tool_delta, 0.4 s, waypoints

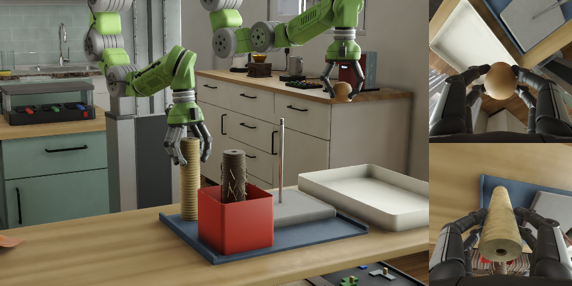R -68 381 1539, 9 99 -11, 80 0 61, 45, tips 18 -30 146, 18 31 146, -18 31 146, -18 -31 147. L 359 229 1681, 0 100 0, -96 0 27, 33, tips 19 24 145, 18 -24 145, -18 -25 146, -18 25 146. Base. Camera 556, 0 22 98, 100 1 0

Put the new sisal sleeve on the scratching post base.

R500500500500500500480t500500500i500494500m500499500r500503500 L500500500500500500485t498472487i508541478m508541479r507457477 B500500500
